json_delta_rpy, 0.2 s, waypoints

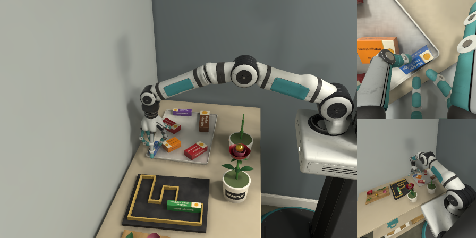R 784 21 59, 0 0 -100, 99 -10 0, 40, tips 0 -28 147, 111 -36 131, 16 23 146, -16 23 147, -111 -36 131. Base. Camera 383 1136 1001, 20 -80 -57, -97 -22 -3

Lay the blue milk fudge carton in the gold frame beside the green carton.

{"arm": {"position": {"x": -0.2, "y": 0.1, "z": -21.5}, "rotation": {"roll": 0.0, "pitch": -0.5, "yaw": -0.1}, "thumb": {"thumb_x": 0.0, "thumb_y": 0.3, "thumb_z": -0.1}, "index": {"index_x": 1.1, "index_y": -0.4, "index_z": -1.2}, "middle": {"middle_x": 0.0, "middle_y": 0.1, "middle_z": 0.0}, "ring": {"ring_x": 0.0, "ring_y": 0.1, "ring_z": 0.0}, "little": {"little_x": -2.1, "little_y": -0.7, "little_z": -2.2}}, "base": {"forward": 0.0, "left": 0.2, "turn_left": 0.1}}
